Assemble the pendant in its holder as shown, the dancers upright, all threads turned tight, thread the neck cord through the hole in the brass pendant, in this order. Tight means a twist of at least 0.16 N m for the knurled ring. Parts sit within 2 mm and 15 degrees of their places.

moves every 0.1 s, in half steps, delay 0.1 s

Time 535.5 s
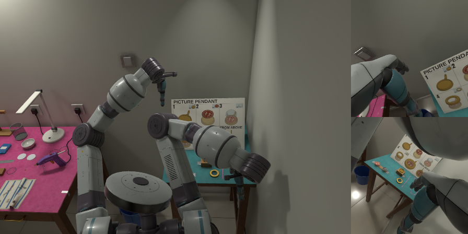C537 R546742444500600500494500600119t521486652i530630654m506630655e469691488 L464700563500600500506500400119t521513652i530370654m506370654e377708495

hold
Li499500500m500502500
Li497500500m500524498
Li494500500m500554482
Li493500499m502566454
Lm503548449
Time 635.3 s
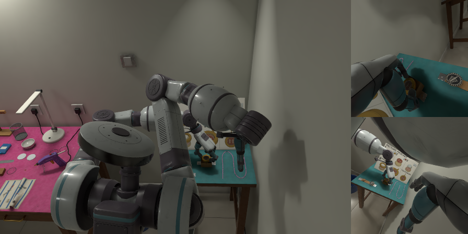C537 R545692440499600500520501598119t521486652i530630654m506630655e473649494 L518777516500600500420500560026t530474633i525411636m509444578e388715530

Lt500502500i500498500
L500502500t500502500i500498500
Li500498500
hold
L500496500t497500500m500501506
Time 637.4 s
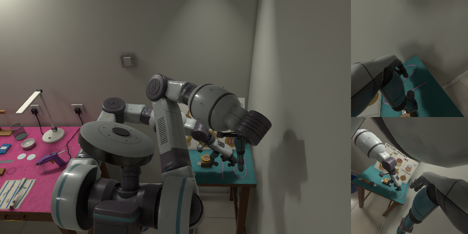C537 R546692440499600500520501598119t521486652i530630654m506630655e473649494 L539775501500600500401500512028t525475633i525408636m509446593e404697529

L500512497t500491500i501507500
L500514497t500489500i501510500
L500518497t500491500i501511500
L501518496i501506500
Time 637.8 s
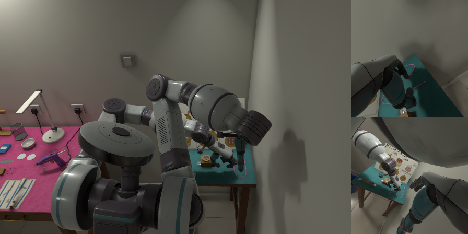C537 R546692440499600500520501598119t521486652i530630654m506630655e473649494 L539778500500600500401500513014t524465634i526417636m509446593e404699529

L501518496t500496500i501505500
L501518496500502500500t500501500i500501500
L500518497t500505499i500505499m500500499
L500520497t500504500i500502500m500500501
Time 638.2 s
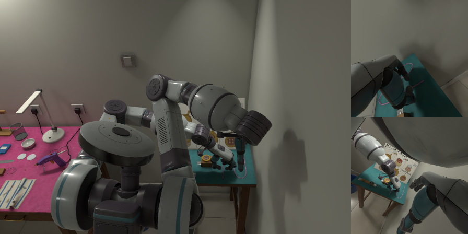C537 R546692440499600500520501598119t521486652i530630654m506630655e473649494 L539781499500600500401500513007t524462634i526422636m509446593e405701529

L501518498t500498500m500500501e503504500
L501518498m500500501e503502500
L501518498t500495500
L498518499t500498499i500503499m500500499
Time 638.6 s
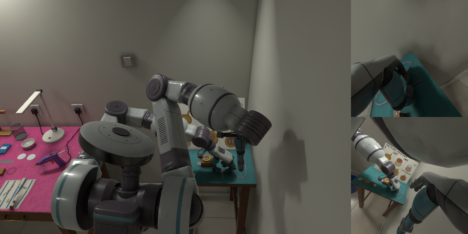C537 R546692440499600500520501598119t521486652i530630654m506630655e473649494 L539785499500600500401500513006t524462634i527424636m509446593e405702529

L500514500t500495497i501506497m500500496
L500510500t500499500i500499500m500500499
Li500497501m500500501
Li499496502
